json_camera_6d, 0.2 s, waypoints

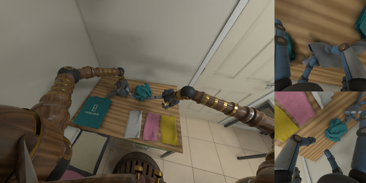R 226 74 800, -24 24 94, 7 -96 26, 50, tips 0 -35 179, 146 0 158, 0 35 179, -144 0 160. L -162 -2 1078, 0 66 75, -67 56 -49, 50, tips 0 35 179, 143 0 160, 0 -35 179, -146 0 157. Base. Head 11 49. Camera 1672, 0 -65 -76
{"right": {"position": [0.226, 0.074, 0.800], "rotation": [-0.968, -0.129, -0.216, 0.070, -0.963, 0.260], "gripper": 0.050, "thumb": [0.000, -0.035, 0.179], "index": [0.146, 0.000, 0.158], "middle": [0.000, 0.035, 0.179], "ring": [-0.144, 0.000, 0.160]}, "left": {"position": [-0.162, -0.002, 1.078], "rotation": [0.738, 0.509, -0.443, -0.675, 0.556, -0.485], "gripper": 0.050, "thumb": [0.000, 0.035, 0.179], "index": [0.143, 0.000, 0.160], "middle": [0.000, -0.035, 0.179], "ring": [-0.146, 0.000, 0.157]}, "base": [0.000, 0.000, 0.000], "head": [0.184, 0.855]}

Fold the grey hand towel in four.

{"right": {"position": [0.226, 0.074, 0.800], "rotation": [-0.968, -0.129, -0.216, 0.070, -0.963, 0.259], "gripper": 0.050, "thumb": [0.000, -0.034, 0.179], "index": [0.146, 0.000, 0.157], "middle": [0.000, 0.035, 0.179], "ring": [-0.147, 0.000, 0.157]}, "left": {"position": [-0.155, 0.010, 1.094], "rotation": [0.702, 0.541, -0.463, -0.713, 0.532, -0.457], "gripper": 0.050, "thumb": [0.000, 0.035, 0.179], "index": [0.147, 0.000, 0.156], "middle": [0.000, -0.035, 0.179], "ring": [-0.146, 0.000, 0.157]}, "base": [0.000, 0.000, 0.000], "head": [0.184, 0.855]}
